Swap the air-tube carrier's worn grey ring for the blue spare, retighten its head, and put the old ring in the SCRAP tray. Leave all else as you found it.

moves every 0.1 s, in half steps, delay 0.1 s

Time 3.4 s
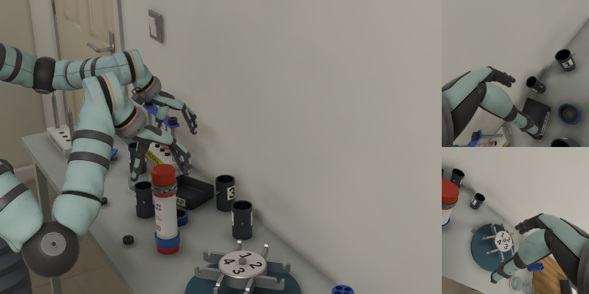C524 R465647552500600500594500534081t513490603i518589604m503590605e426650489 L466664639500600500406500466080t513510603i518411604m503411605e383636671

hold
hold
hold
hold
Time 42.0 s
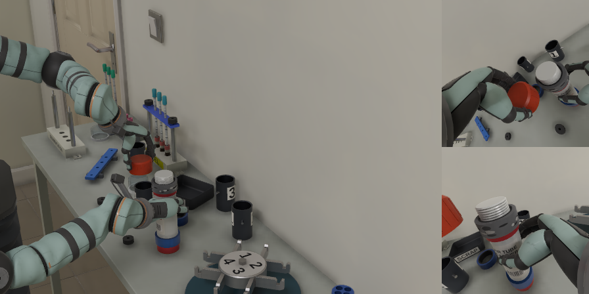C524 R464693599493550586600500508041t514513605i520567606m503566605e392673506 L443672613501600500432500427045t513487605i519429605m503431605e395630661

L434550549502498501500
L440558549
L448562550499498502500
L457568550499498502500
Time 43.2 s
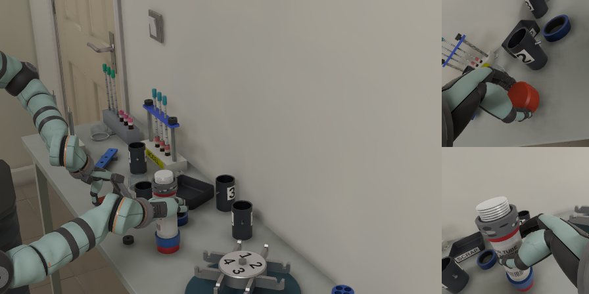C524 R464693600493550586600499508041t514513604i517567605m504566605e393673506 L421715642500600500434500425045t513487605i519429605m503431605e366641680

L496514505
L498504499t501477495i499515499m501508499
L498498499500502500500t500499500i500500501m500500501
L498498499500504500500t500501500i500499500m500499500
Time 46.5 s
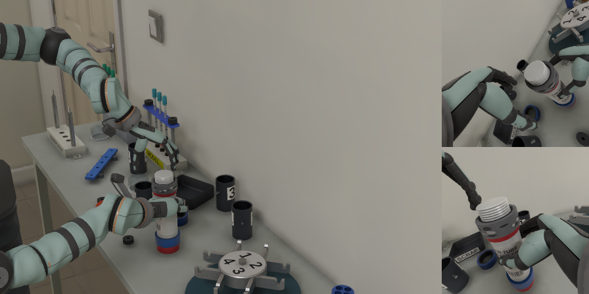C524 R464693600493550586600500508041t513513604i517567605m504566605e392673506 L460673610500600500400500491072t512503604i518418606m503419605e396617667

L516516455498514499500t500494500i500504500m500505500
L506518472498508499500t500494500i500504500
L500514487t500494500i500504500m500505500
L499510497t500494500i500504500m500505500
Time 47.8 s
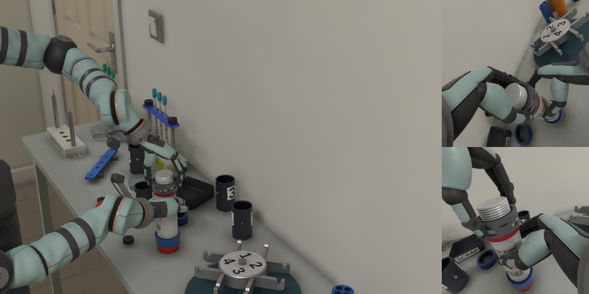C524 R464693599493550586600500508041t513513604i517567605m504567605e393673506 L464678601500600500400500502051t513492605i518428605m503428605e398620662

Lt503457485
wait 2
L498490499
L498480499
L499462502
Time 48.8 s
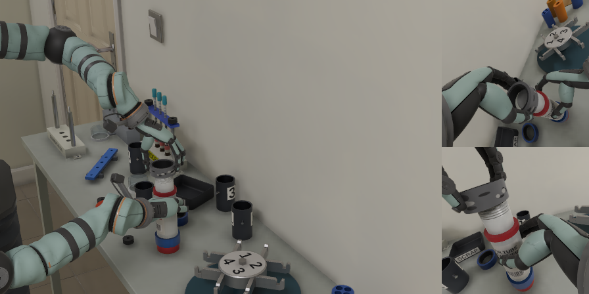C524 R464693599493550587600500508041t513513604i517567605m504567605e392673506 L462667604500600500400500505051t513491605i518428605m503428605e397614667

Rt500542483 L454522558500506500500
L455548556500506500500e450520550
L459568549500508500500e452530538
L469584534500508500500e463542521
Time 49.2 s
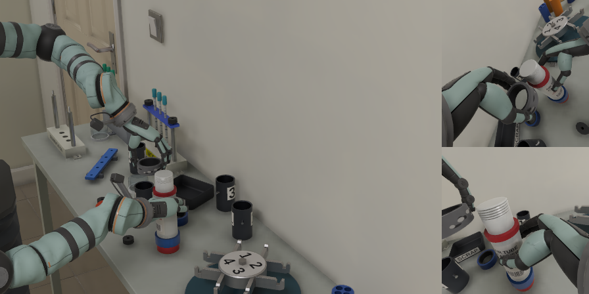C524 R464693600493550586600500508041t512513604i517567605m504567605e392673506 L452677616501600500401501510051t513491605i518428605m503428605e387618678

L481592517501506503500e474552501
L489600507501506503500e483558488
L494602500500508500500e486558480
L494602498500506500500e488556474
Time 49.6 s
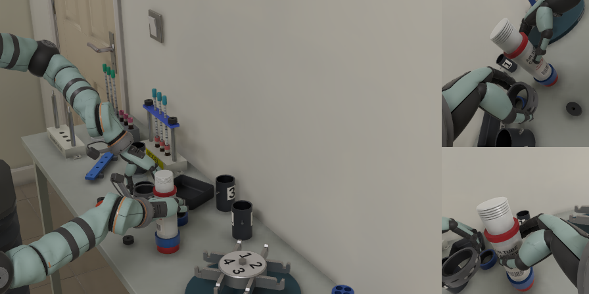C524 R464693600493550586600500508041t512513604i517567605m504567605e392674506 L450699618499600500401499516051t513491605i518428605m503428605e382630676

L496592499500506500500e490550473
L496574501e492540476
L496554499501502498500e494530481
L498532499
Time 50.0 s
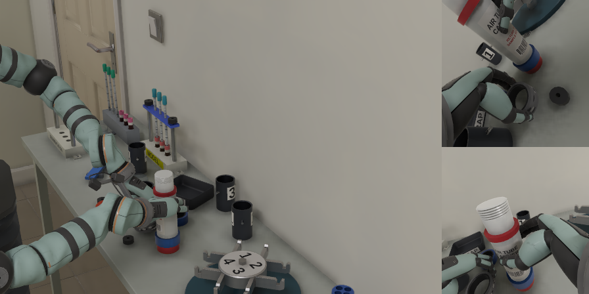C524 R464693600493550586600500508041t512513604i517567605m504567605e392673506 L449716618500600500402500519051t513491605i518428605m503428605e380639671

L498514499t502466492i499522497m501513498
L500502500500502500500t500488499i499508500m500505500
L498498499500504500500t500501500i500499500m500499500
Lt500501500i500499500
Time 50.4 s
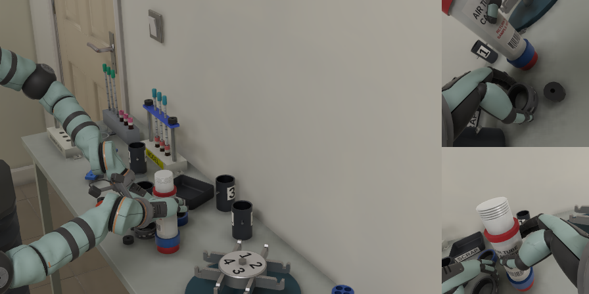C524 R464693600493550586600500508041t512513604i517567605m504567605e393673506 L449718619500600500402500521054t512494605i518426606m503427606e380640671

Lt500501500i500498500m500498500
Lt500501500i500498500m500498500
Lt500504499i500494500m500494500
Lt501511499i500490500m500490500
Lt500509500m501492500
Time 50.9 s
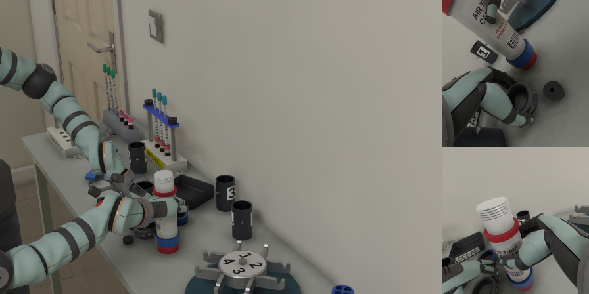C524 R464693600493550586600500508041t512513604i517567605m504567605e393673506 L449718619500600500402500521071t513501604i518417606m503418606e380640671

Lt500505500i499497499m501497499
L501496498i499500500m501500500
L500490500i500502500m500501500
L502484501500498500500i500502500
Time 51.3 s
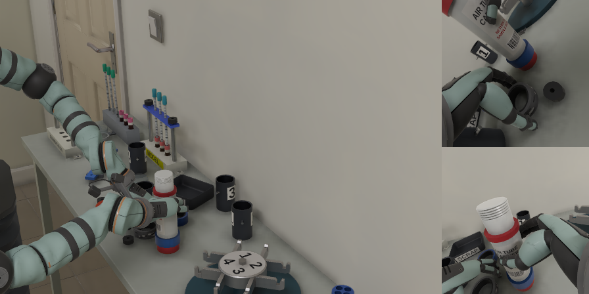C524 R464693600493550586600500508041t512513604i517567605m504567605e393673506 L449717619500600500402500521074t512504604i518416605m504417605e380639671

L504476506500492500500
L509468510500486500500
L515466516500480500500
L524468521500474500500
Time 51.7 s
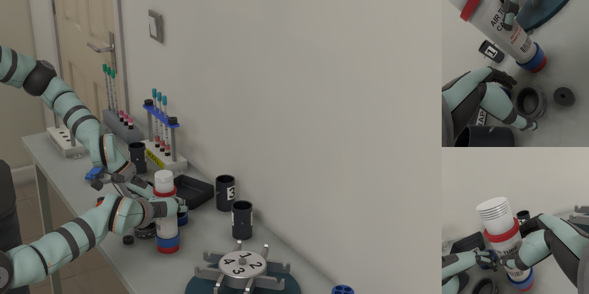C524 R464693600493550586600500508041t512513604i517567605m504567605e393673506 L452711622500600500400500508073t512504604i518418605m503417605e381638672

L531476526500470500500
L539482529500468500500
L541486529500468500500e519496483
L541488529501468498500
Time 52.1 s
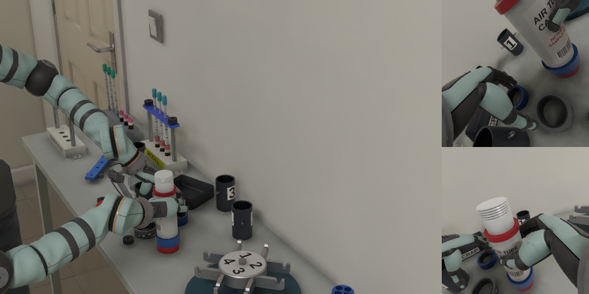C524 R464693600493550586600500508041t512513604i517567605m504567605e393673506 L460707628499600500401499484073t512504604i518418605m503417605e383637670

L537490528501472498500
L528494523500476500500
L519496517500482500500
L511498510503490499500
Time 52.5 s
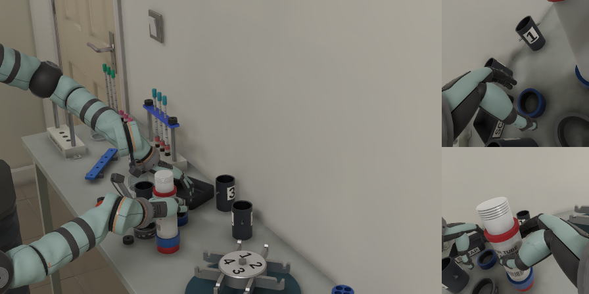C524 R464693600493550586600500508041t512513604i517567605m504567605e392673506 L466707632500600499405499469073t512504604i518418605m503417605e386637666

L505498504503496499500
hold
L500498500
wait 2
L500502500
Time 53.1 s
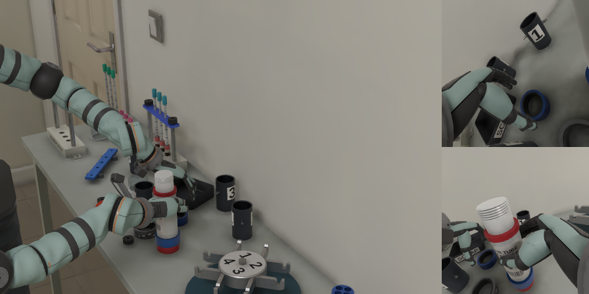C524 R464693600493550586600500508041t512513604i517567605m504567605e392673506 L467707633500600500406500467073t512504604i518418605m503417605e387638665

L500508500
L498518499
L499524497t500496500i500503500m500502500
L501528498t500494500i500505500m500504500
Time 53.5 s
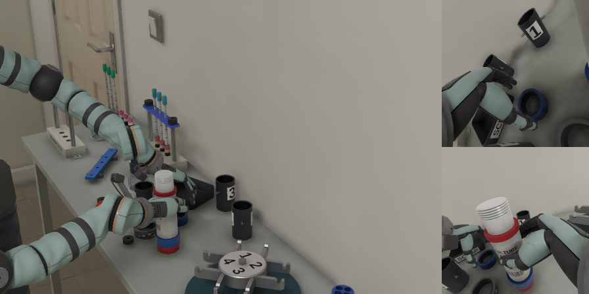C524 R464693600493550586600500508041t512513604i517567605m504567605e392673506 L467712633500600500406500467069t513501604i518420605m503419605e387639663

L500528500t500494500i500505500m500505500
L498524499t500494500i500505500m500505500
L498518499t500494500i500505500m500505500
L500512500t500494500i500505500m500505500
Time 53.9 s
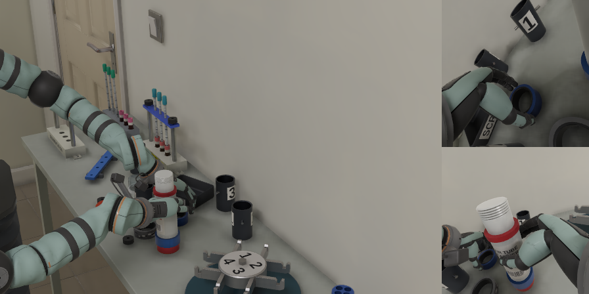C524 R464693600493550586600500508041t512513604i517567605m504567605e392673506 L467717633500600500406500467058t513495604i518426605m503424605e387642660

L500508500t500498500i500505500m500505500
L498504499t500500501i500499500m500505500
Lt500498500i500501500m500500499
Lt501480498i500511499m500504499
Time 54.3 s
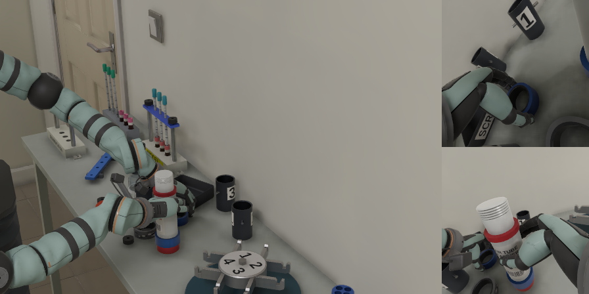C524 R464693600493550586600500508041t512513604i517567605m504567605e393673506 L467718633500600500406500467056t512496605i518426605m503428605e387643660

Lt503464492i499522497m500509498
Lt504456486i499529494m500515497
hold
Lt504457485i499531493m501517497
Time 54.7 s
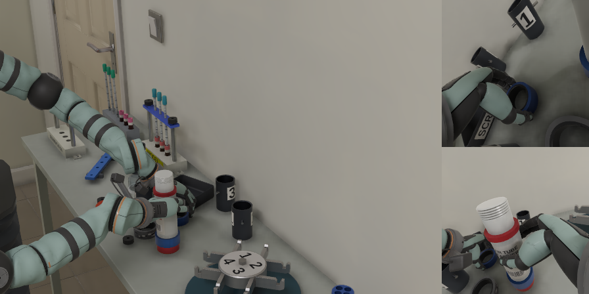C524 R464693600493550586600500508041t512513604i517567605m504567605e393673506 L467718633500600500406500467051t513491604i518428605m502428605e387643660

hold
L500496500
L500488500500498500500
Rt502542483i501471492m499485496 L498476499e502488511
L496456501500494500500e501480522
L494436504500490500500e499478527
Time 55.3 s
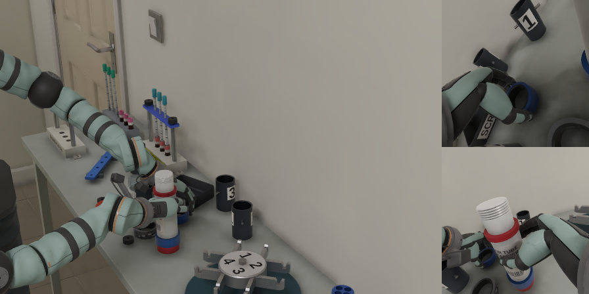C524 R464693599493550586600500508041t513513604i519567605m503567605e392673506 L467715633500600500406500466051t513491604i518428605m503428605e387640662

Ri498473492 L494416506500484500500e498472529
L492404506500482500500e500468530
L490398503500480500500e504466525
L492398499499480502500
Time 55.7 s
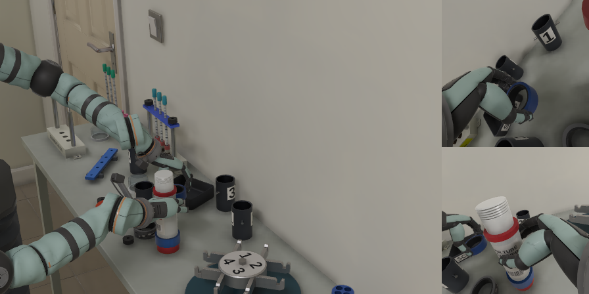C524 R464693599493550586600500508041t513513604i520567606m503567605e392673506 L466696634501600500411501455050t513491604i518428605m503428605e387634669

L493404485499480502500
L492410468502480501500
L493420447502478501500
L495430430500478500500e544478454
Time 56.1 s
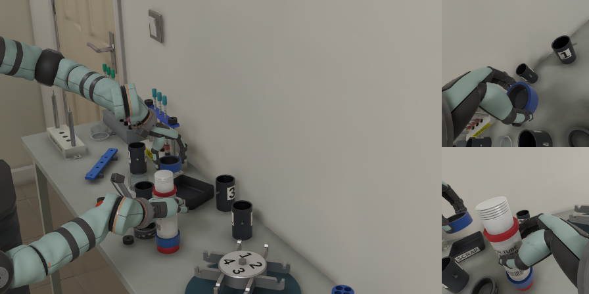C524 R464693599493550586600500508041t513513604i520567606m503567605e392673506 L464674628501600500420500440050t513491604i518428605m503428605e391629666

L497446418499480502500
L499462413499480502500
L500478415500482500500
L502490424502486501500
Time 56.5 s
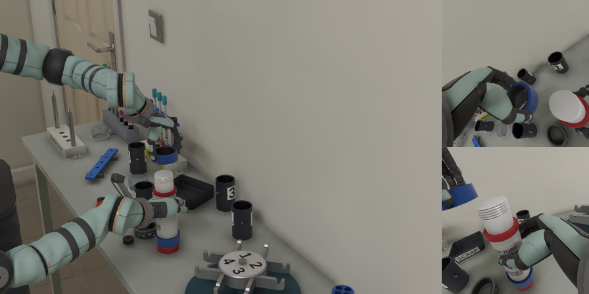C524 R464693599493550586600500508041t513513604i520567606m503567605e392673506 L464666612500600500429500430050t513491604i518428605m503428605e401626652

L500496445500490500500
L499498466500494500500
L497500484500496500500
hold
